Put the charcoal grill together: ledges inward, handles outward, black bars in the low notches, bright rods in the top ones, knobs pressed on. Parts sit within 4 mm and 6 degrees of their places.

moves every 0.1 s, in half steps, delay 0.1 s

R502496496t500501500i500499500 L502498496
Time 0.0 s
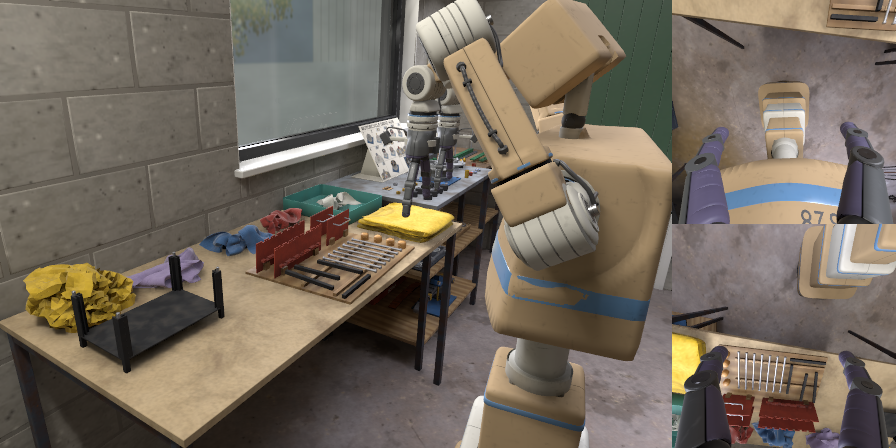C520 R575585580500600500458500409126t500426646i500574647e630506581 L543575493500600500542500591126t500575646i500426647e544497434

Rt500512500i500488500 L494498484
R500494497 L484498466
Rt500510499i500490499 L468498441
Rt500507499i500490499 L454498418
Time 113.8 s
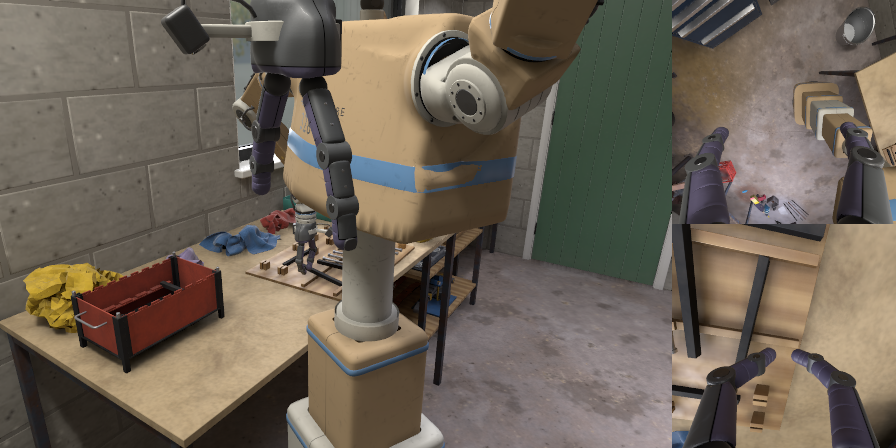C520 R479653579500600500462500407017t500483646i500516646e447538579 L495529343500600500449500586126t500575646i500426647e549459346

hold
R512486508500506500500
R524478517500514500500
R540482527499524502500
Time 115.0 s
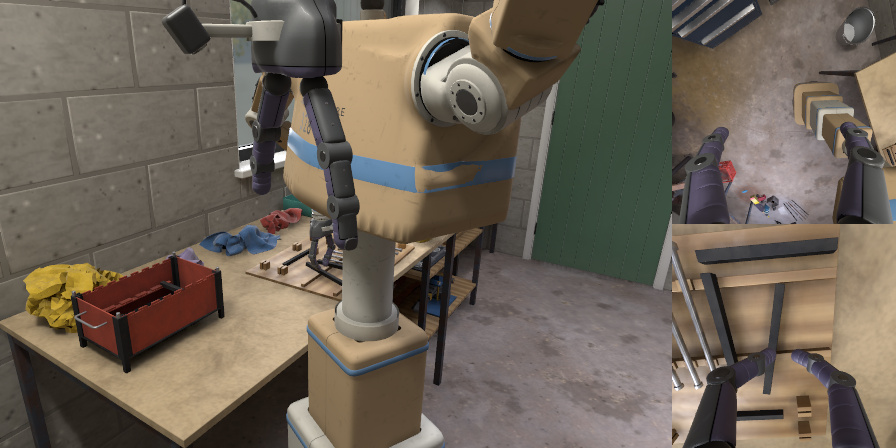C520 R491654586500600500440500420017t500483646i500516646e455543580 L495529343500600500449500586126t500575646i500426647e549459346

R509478506505506505500
R515482512508512508500
R519494515510514511500
R515508512508512510500
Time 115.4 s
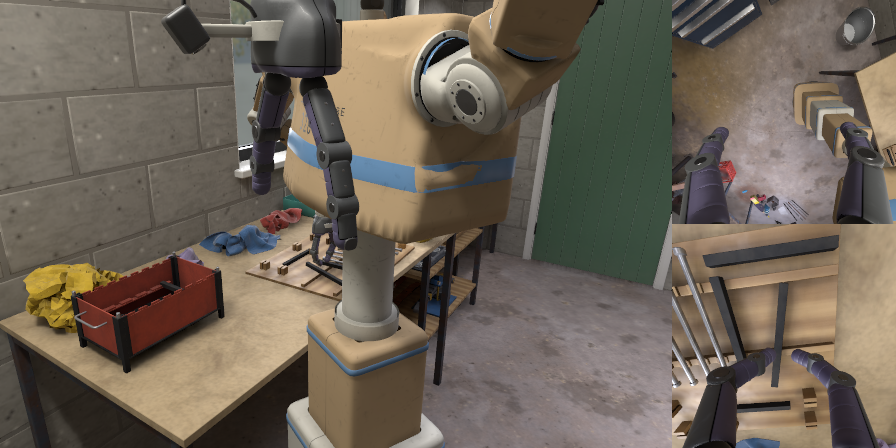C520 R493651589495600504435500424017t500483646i500516646e457543581 L495529343500600500449500586126t500575646i500426647e549459346

R510516509506510508500
R505512503
hold
hold
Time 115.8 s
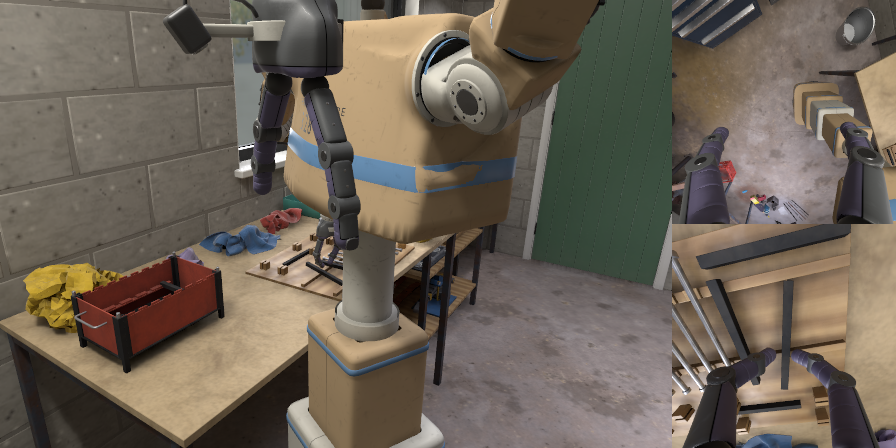C520 R494654590492599507431500427017t500483646i500516646e460546580 L495529343500600500449500586126t500575646i500426647e549459346

R500514500501500498500
R500528500501502498500
R500534500
R499528502
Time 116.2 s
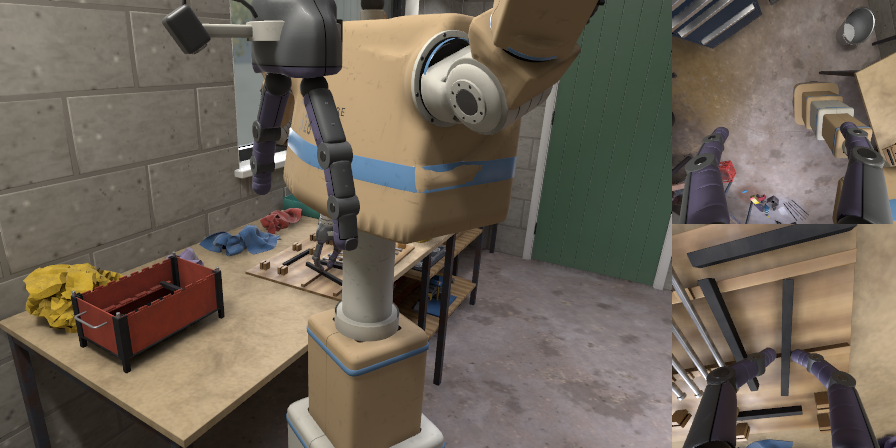C520 R494659590493599507431500428017t500483646i500516646e462549579 L495529343500600500449500586126t500575646i500426647e549459346

R499516502
R502504501
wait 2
R501500498t500504500i500496500
hold
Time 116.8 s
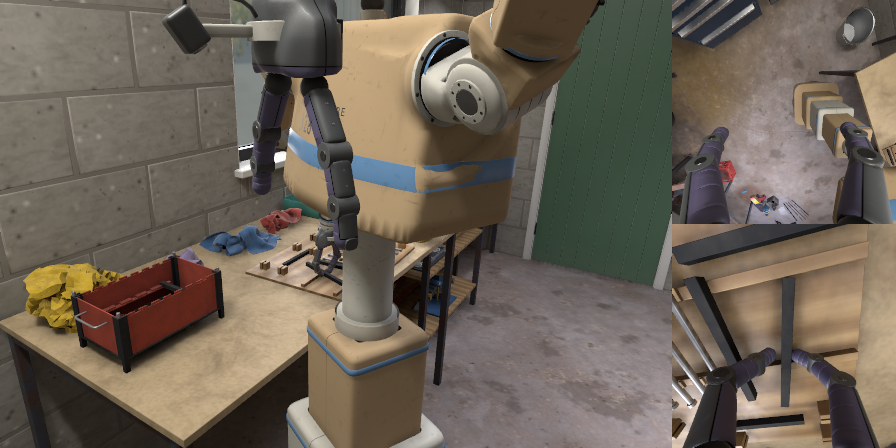C520 R493661590493599508431501428017t500483646i500517646e462550578 L495529343500600500449500586126t500575646i500426647e549459346

R501500498t500504500i500496500
R500500500t500504500i500501500
Rt500504500
R501494498t500513494i500479490
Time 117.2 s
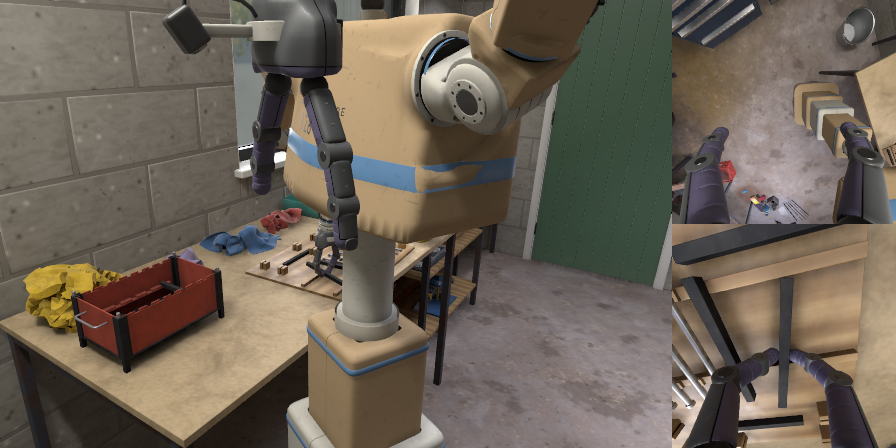C520 R493661590493599508431501428010t500488646i500515647e462550578 L495529343500600500449500586126t500575646i500426647e549459346

R499472496t500526484i500459474
R492448492498500499500t500535473i500449457
R467438475498498501500t500534474i500451458
R444438454496496501500t500534475i500450458e442444509
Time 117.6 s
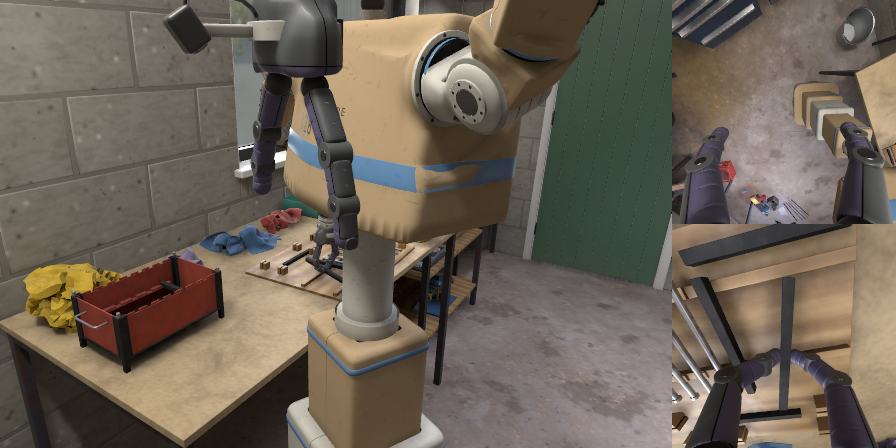C520 R492655589493600507431501428004t500491644i500512645e457544581 L495529343500600500449500586126t500575646i500426647e549459346

R427442441495496503500t500533476
R424448438495496503500
R422450435493496502500
R422450435493496502500
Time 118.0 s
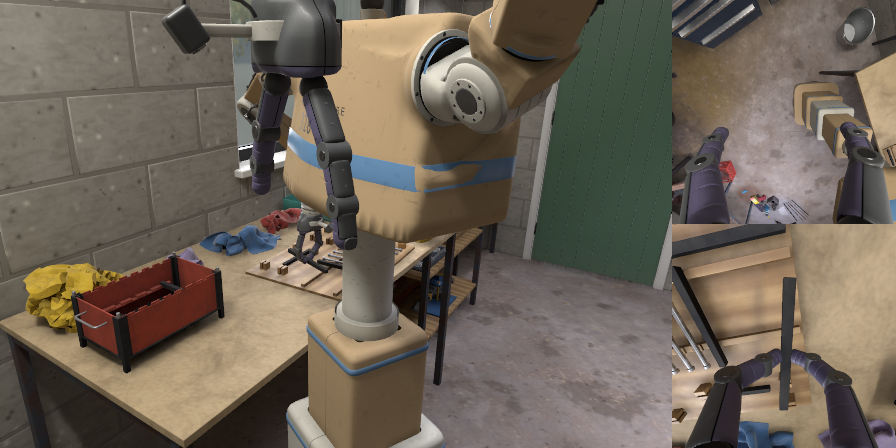C520 R476644577492600504433498426004t500492644i500513646e446530582 L495529343500600500449500586126t500575646i500426647e549459346

R424452438493496502500
R422452435493496502500
R424452438494496500500
R424452438494496500500
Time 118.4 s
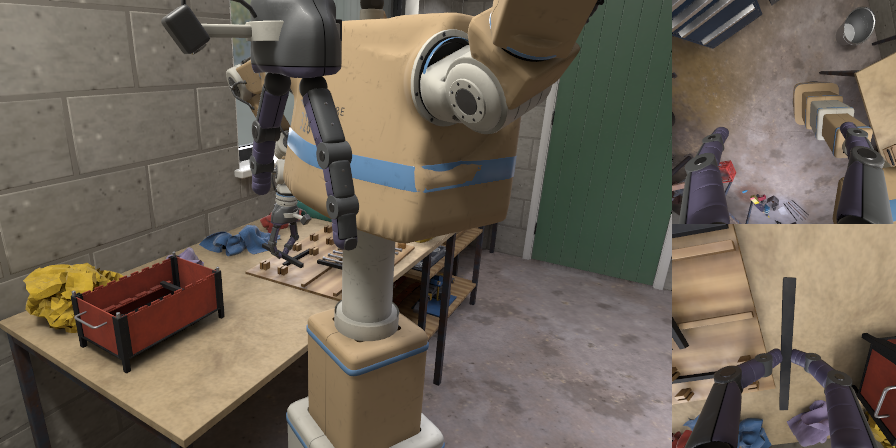C520 R460634563490600500435494424004t500492644i500512646e442515583 L495529343500600500449500586126t500575646i500426647e549459346

R420456435493496502500
R419462433495496503500
R419476433496496501500
R414486433496496501500
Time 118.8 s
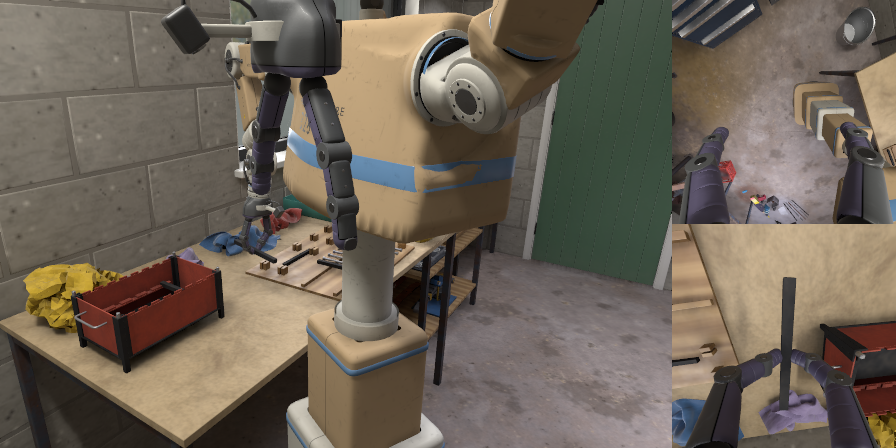C520 R443626550489599496437490423004t500492644i500512646e441508582 L495529343500600500449500586126t500575646i500426647e549459346

R417494432496496501500
R415496431496496501500
R415498431496496501500
R415498431495496503500
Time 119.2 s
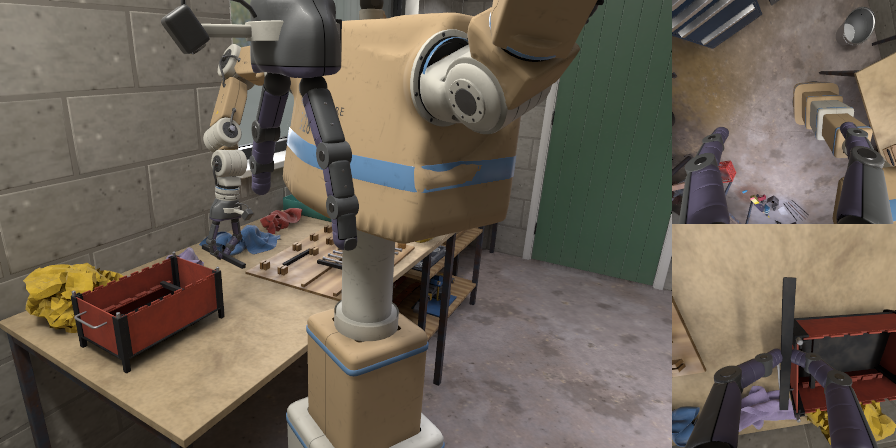C520 R424626535489599492440487421004t500492644i500513646e436517579 L495529343500600500449500586126t500575646i500426647e549459346

R419498431495494503500
R417496430496494501500
R415496430496496501500t500532477i500450457e456544449
R415496430495496503500
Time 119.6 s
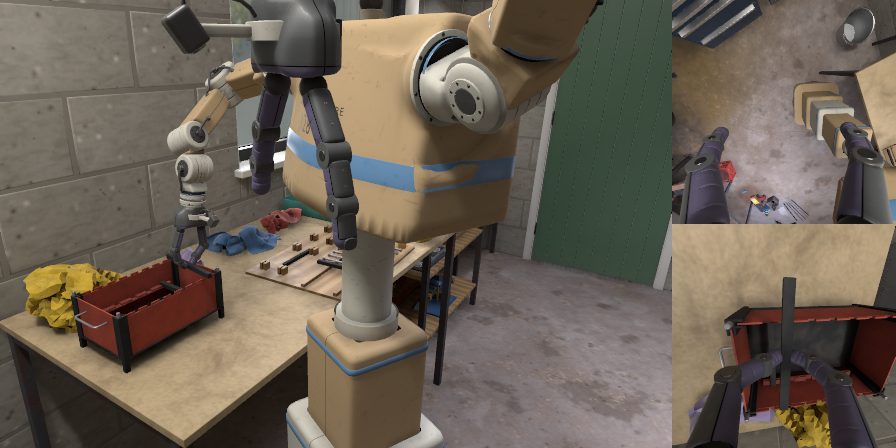C520 R406626521489599488443484420004t500492644i500512646e429527571 L495529343500600500449500586126t500575646i500426647e549459346

R415496430495496503500
R417496432495496503500
R415496431495496503500
R424500436496496501500
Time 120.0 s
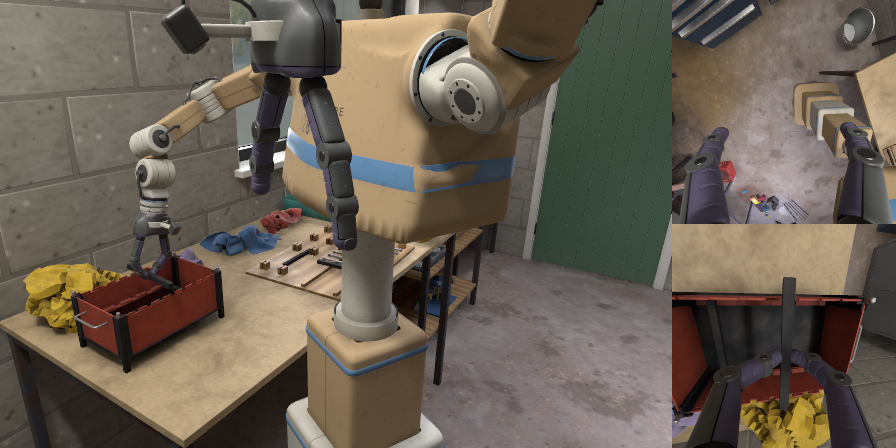C520 R388626506488598484445480419004t500491644i500512645e420534557 L495529343500600500449500586126t500575646i500426647e549459346

R445514452496498501500
R468526473
R488522491
hold
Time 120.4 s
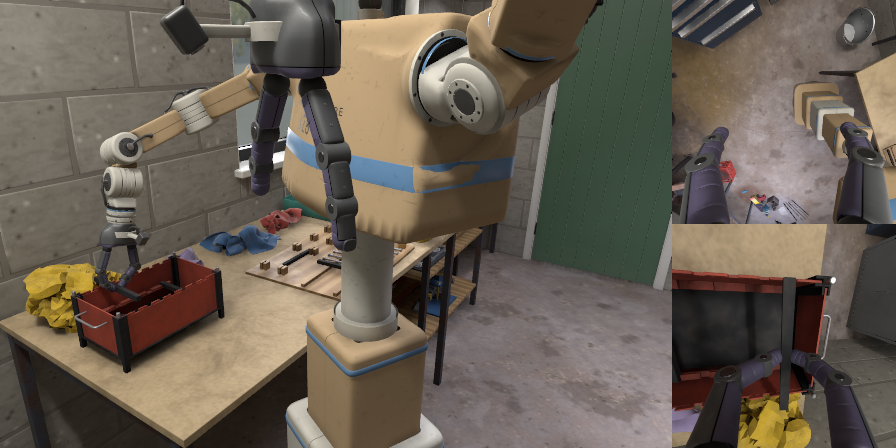C520 R377630497489598482446478419004t500491644i500512645e417538548 L495530343500600500449500586126t500575646i500426647e549459346

hold
hold
hold
hold
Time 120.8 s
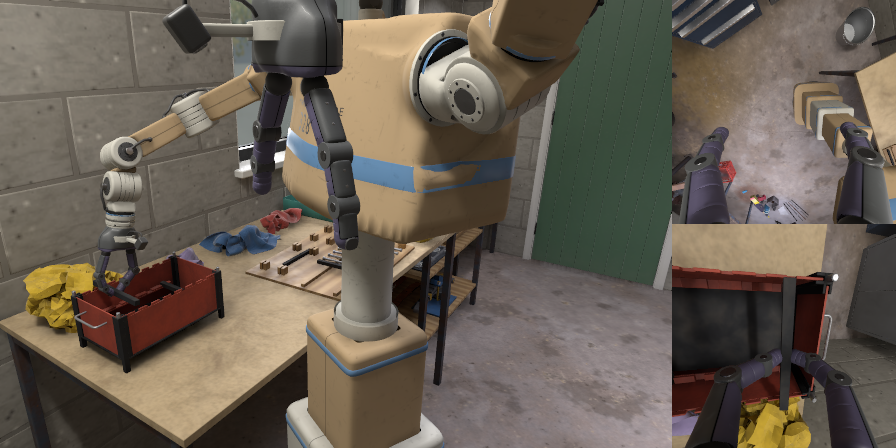C520 R377631497488598482446478419004t500491644i500512645e417538548 L495529343500600500449500586126t500575646i500426647e549459346

hold
hold
R504514501498500499500
R504534501
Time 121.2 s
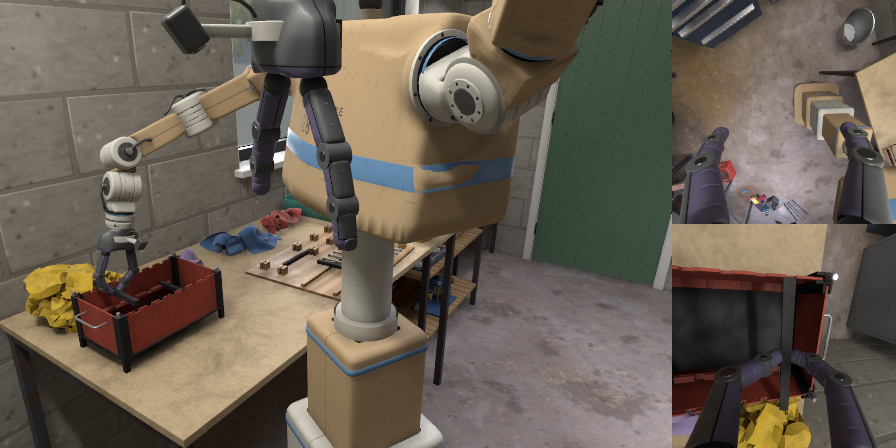C520 R377632497488598481446478419004t500491644i500512645e417539548 L495529343500600500449500586126t500575646i500426647e549459346

R503552503497498497500
R501558502
R501552502499500498500
R504542501498500499500
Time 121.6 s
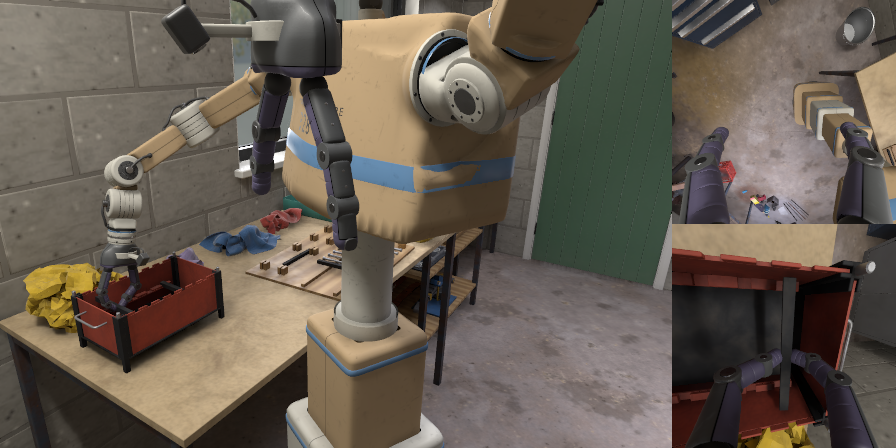C520 R377644498491597480446478419004t500491644i500512645e418545542 L495529343500600500449500586126t500575646i500426647e549459346

R504528501
R504518501
R502506501
R502498499500500500500
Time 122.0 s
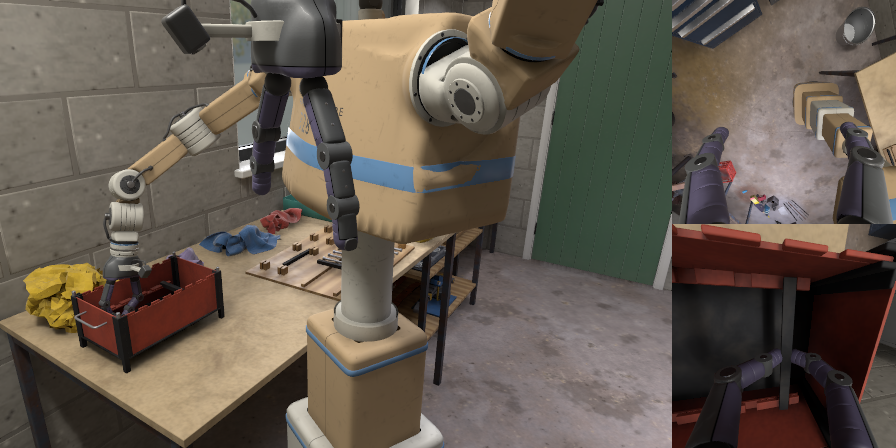C520 R377649498490597479446477419004t500491644i500512645e419548540 L495529343500600500449500586126t500575646i500426647e549459346

R502496501
Rt500532478i500450456
hold
Rt500525485i500458470
R502498501t500509496i500483493
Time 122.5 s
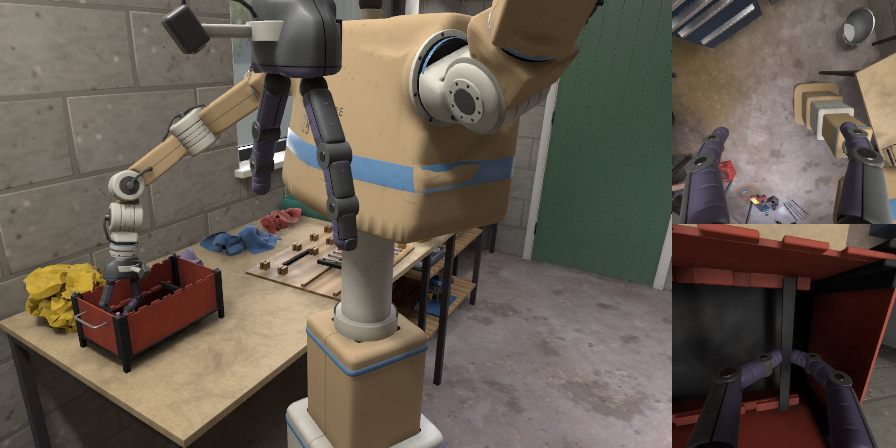C520 R377649498491597479446477419004t500491644i500512645e418548540 L495529343500600500449500586126t500575646i500426647e549459346

Rt500499500i500501500
Rt500498500i500502500
R504496501
hold
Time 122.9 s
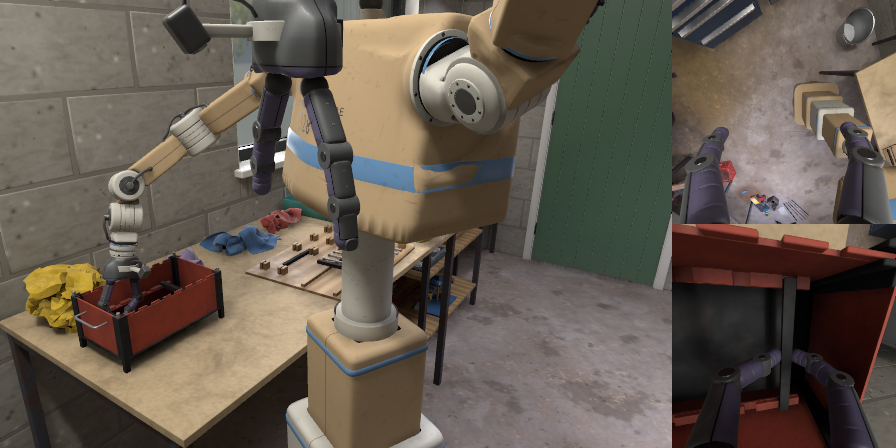C520 R377649498491597479446477419010t500489644i500516646e418548540 L495529343500600500449500586126t500575646i500426647e549459346

R504492501
R502488501
R502480501t500500499
R502462501
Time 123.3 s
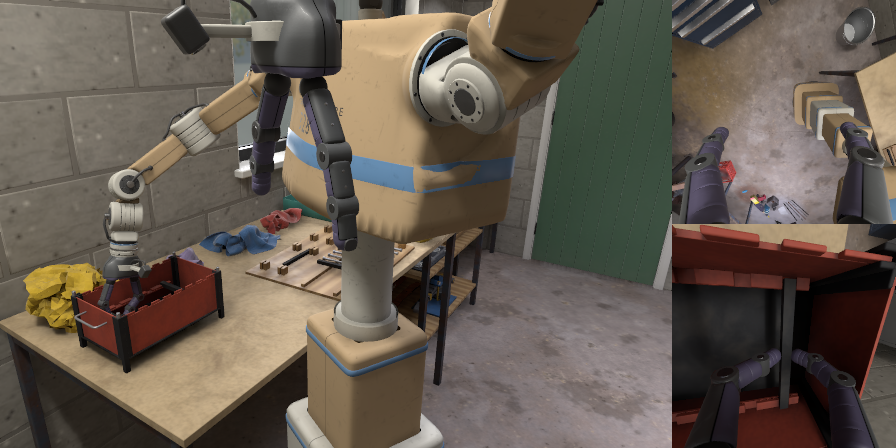C520 R377648498491597479446477419011t500488644i500516646e418547541 L495529343500600500449500586126t500575646i500426647e549459346

R504444501
R504426501t500498501e488458528
R507414504t500496502i500501501
R524420519501500498500t500496502
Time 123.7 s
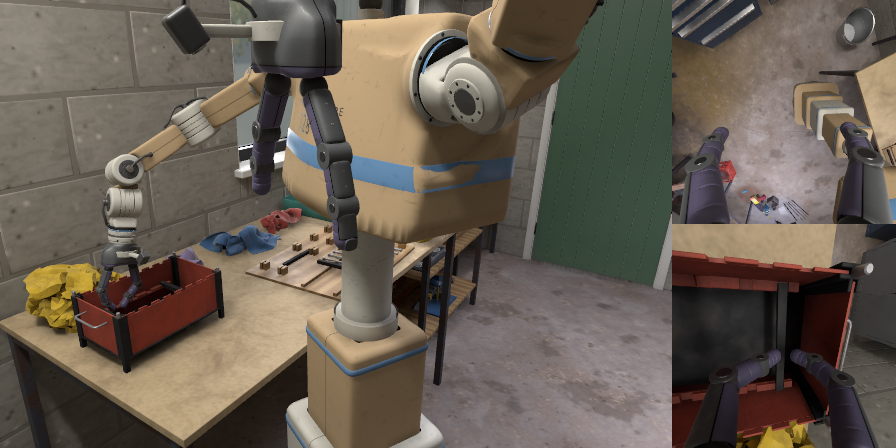C520 R377636498490597479446477419011t500487644i500515646e417539548 L495529343500600500449500586126t500575646i500426647e549459346

R548440536502500499500t500497501
R570466556503500497500
R585486569503500497500
R590496574503498497500
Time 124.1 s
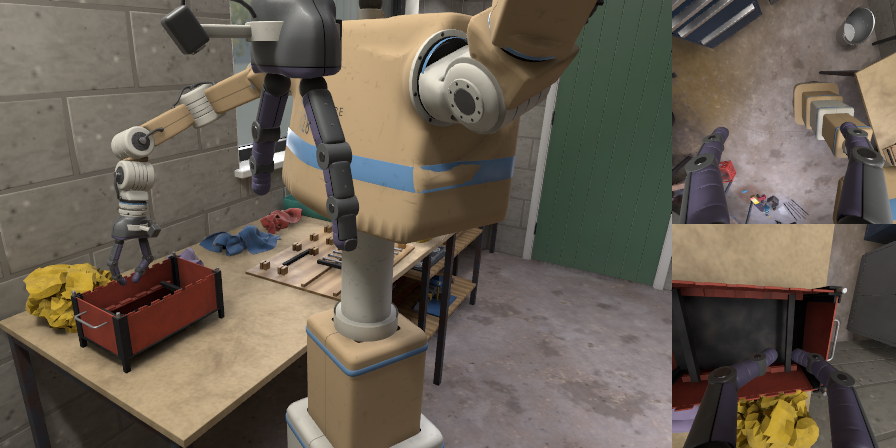C520 R388626506491598481446479419016t500484646i500516647e423532562 L495529343500600500449500586126t500575646i500426647e549459346

R590498572505498497500
R590498572
R591498570503500497500
R590498572503498497500
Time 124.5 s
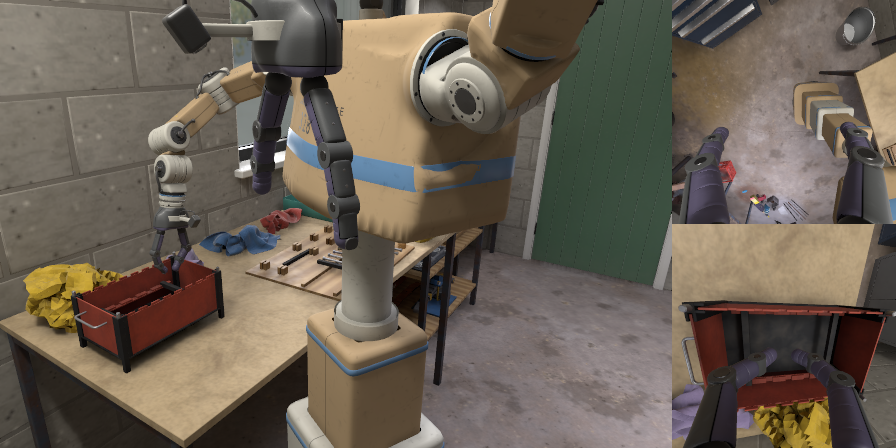C520 R406626522492598483446482418016t500484646i500516647e432523575 L495529343500600500449500586126t500575646i500426647e549459346

R592500573505498497500
R590498572
R590498572502500499500
R592504574505500497500
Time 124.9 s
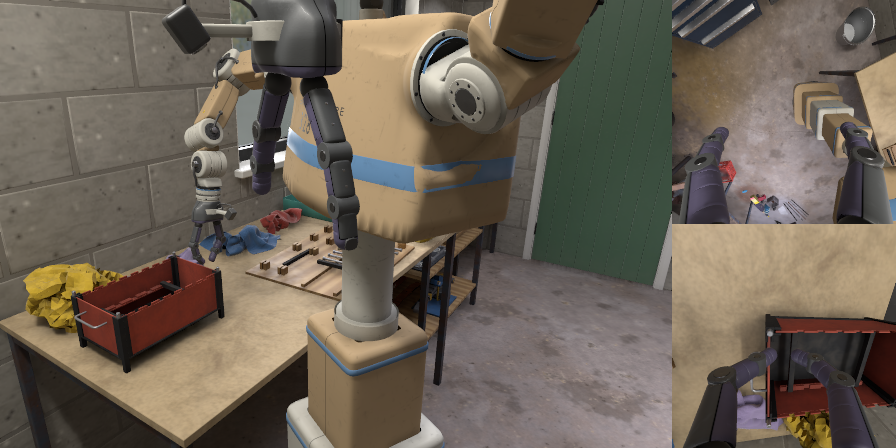C520 R425626537494599486447485417016t500484646i500516647e439511581 L495529343500600500449500586126t500575646i500426647e549459346

R588512571
R589520570504498499500
R587524569504498499500
R587528569
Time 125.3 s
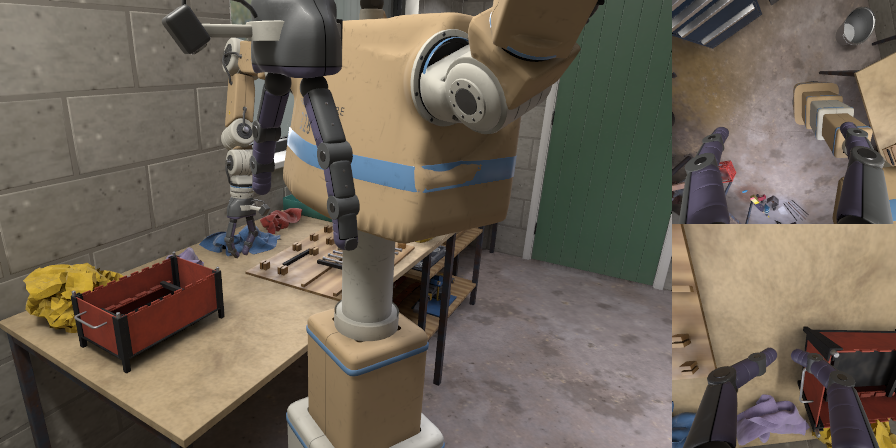C520 R443629552495599490447489416016t500484646i500516647e441508582 L495529343500600500449500586126t500575646i500426647e549459346

R585528569502500499500
R587528569504500499500
R589528570504500499500
R589526570504500499500
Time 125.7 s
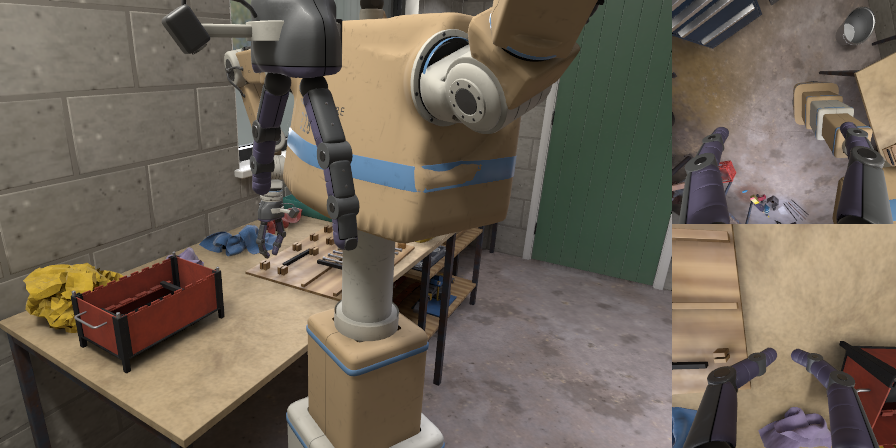C520 R461636566497600492447492416016t500484646i500516647e442516583 L495529343500600500449500586126t500575646i500426647e549459346

R588526571504500499500
R587528569504498499500
R585528569506498500500e532572496
R587528569506500500500
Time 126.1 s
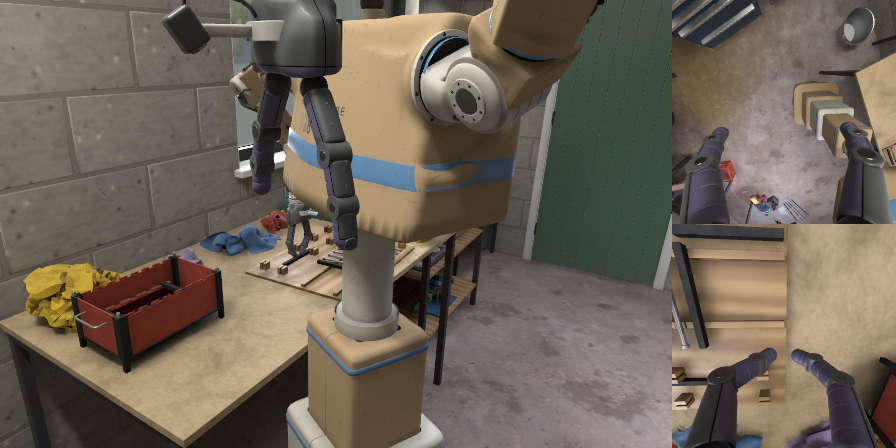C520 R479642581498600495448494415016t500484646i500516647e448530583 L495529343500600500449500586126t500575646i500426647e549459346

R586528567506500500500
R589526570505500497500
R586528567504500499500
R568532554506500500500
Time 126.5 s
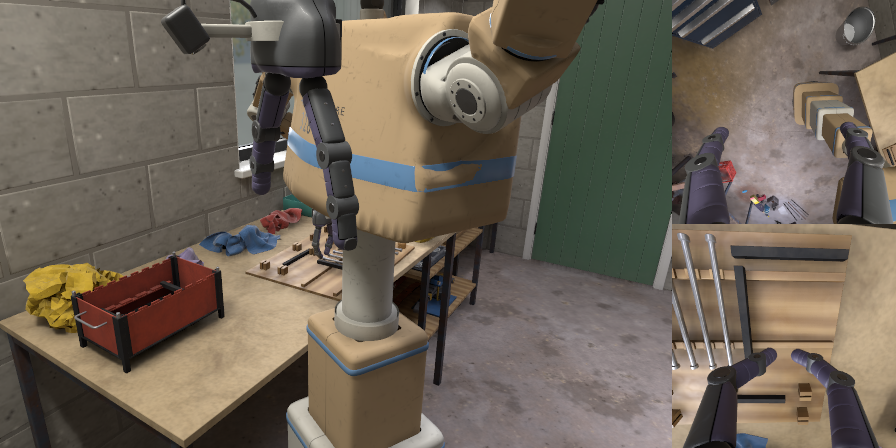C520 R496648596500600497448498415016t500484646i500516647e462543582 L495529343500600500449500586126t500575646i500426647e549459346

R546532535
R522522518
hold
hold
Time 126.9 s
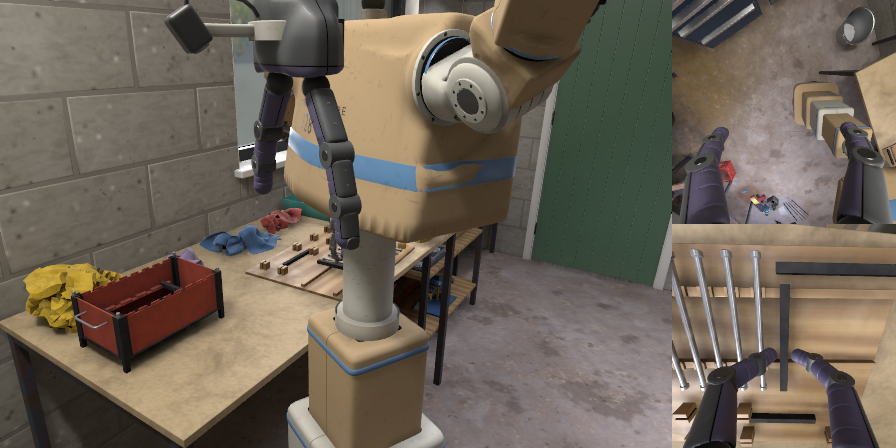C520 R505654602500600499448499415016t500484646i500516647e471548581 L495529343500600500449500586126t500575646i500426647e549459346

hold
R500498500
hold
R500506500500498500500
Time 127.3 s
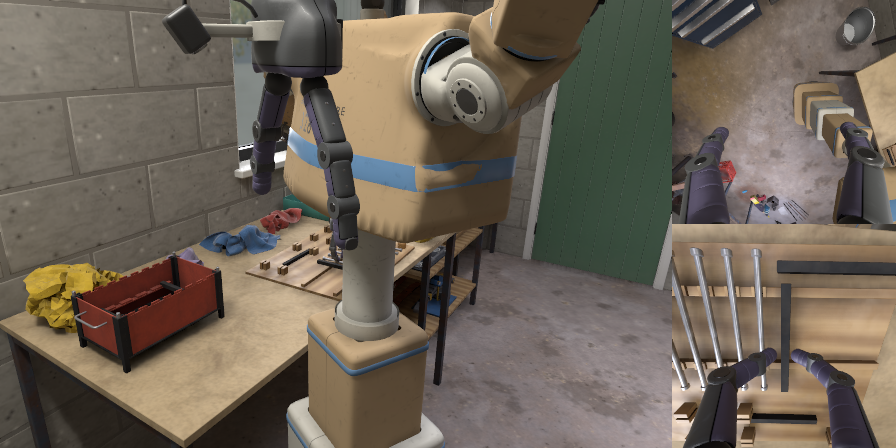C520 R504654602500600500448500415016t500484646i500516647e470548581 L495529343500600500449500586126t500575646i500426647e549459346

R498518499500494500500
R499526498500494500500
R498526499
R500520500
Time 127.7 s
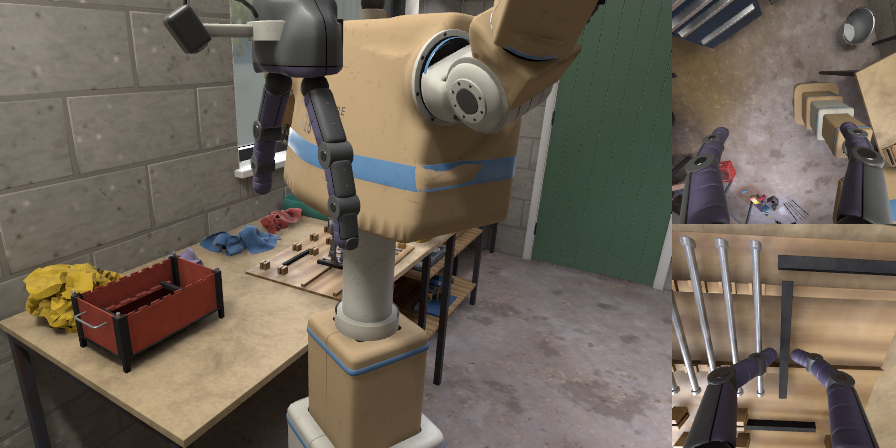C520 R504658602500600500451500413016t500484646i500516647e473551580 L495529343500600500449500586126t500575646i500426647e549459346

hold
hold
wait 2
R501500498t500504501i500494500
hold
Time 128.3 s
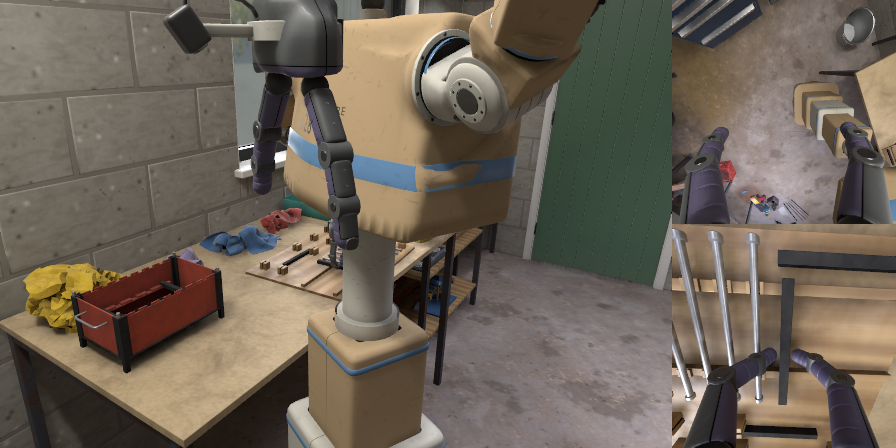C520 R504660602500600500451500413015t500484646i500516647e473551579 L495529343500600500449500586126t500575646i500426647e549459346

R501502498t500505500i500494500
Rt500502499i500498499
Rt500516492i500477488
R501492498t500530482i500459471
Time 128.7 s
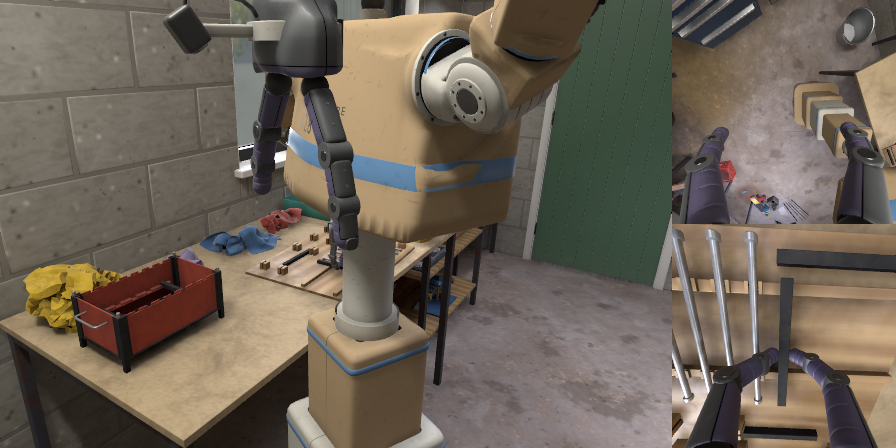C520 R504660602500600500451500413008t500487646i500512647e474552579 L495529343500600500449500586126t500575646i500426647e549459346

R495470495t500538473i500450455
R483448487e445470512
R456442472i500450456e419450515
R429448450t500535475e411434515
